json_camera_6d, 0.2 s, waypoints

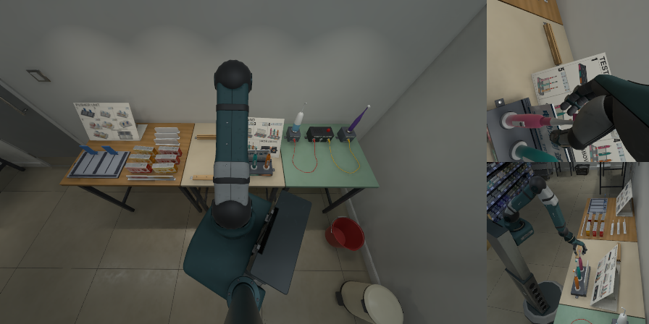R -16 -78 1001, 32 50 81, -40 -70 59, 36, tips 15 21 125, 24 72 126, 7 73 125. Base. Head -64 57. Camera 1055, 0 -54 -84
{"arm": {"position": [-0.016, -0.078, 1.001], "rotation": [-0.858, 0.513, 0.022, -0.403, -0.699, 0.591], "gripper": 0.036, "thumb": [0.015, 0.021, 0.125], "index": [0.024, 0.072, 0.126], "middle": [0.007, 0.073, 0.125]}, "base": [0.000, 0.000, 0.000], "head": [-1.114, 1.002]}

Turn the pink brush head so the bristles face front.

{"arm": {"position": [-0.016, -0.078, 1.001], "rotation": [-0.894, 0.447, 0.015, -0.352, -0.722, 0.596], "gripper": 0.036, "thumb": [0.015, 0.021, 0.124], "index": [0.024, 0.072, 0.126], "middle": [0.006, 0.073, 0.125]}, "base": [0.000, 0.000, 0.000], "head": [-1.113, 1.002]}
